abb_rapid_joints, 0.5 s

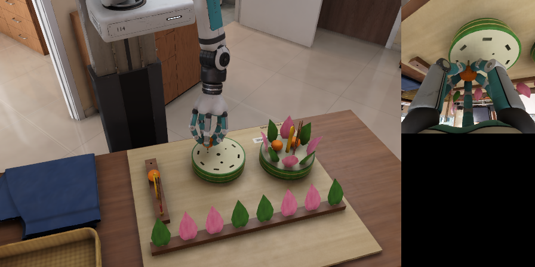R joints -20 44 123 -88 19 107, 510 81 102, 29 -23 -93, 96 4 29, 28, tips 0 -21 146, 21 -7 146, 13 18 146, -14 19 146, -21 -7 147. Torso joints 871. Base. Camera 1191 -288 818, -67 34 -67, 46 89 -1
MoveAbsJ [-20.3,44.4,123.2,-88.5,18.6,106.6], vmax, fine, tool0;
g_MoveTo 28.4;
Set_thumb [0.0,-21.2,146.1];
Set_index [20.7,-6.9,146.5];
Set_middle [12.9,18.4,146.3];
Set_ring [-13.6,18.5,146.4];
Set_little [-20.9,-6.9,146.6];
Set_torso [871.0];
Set_base [0.0,0.0,0.0];

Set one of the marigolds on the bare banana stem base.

MoveAbsJ [-19.6,46.1,122.0,-90.4,18.5,108.0], vmax, fine, tool0;
g_MoveTo 13.8;
Set_thumb [0.0,-13.8,142.5];
Set_index [8.7,-2.9,140.4];
Set_middle [5.8,7.5,140.3];
Set_ring [-5.7,7.7,140.4];
Set_little [-7.7,-2.1,139.8];
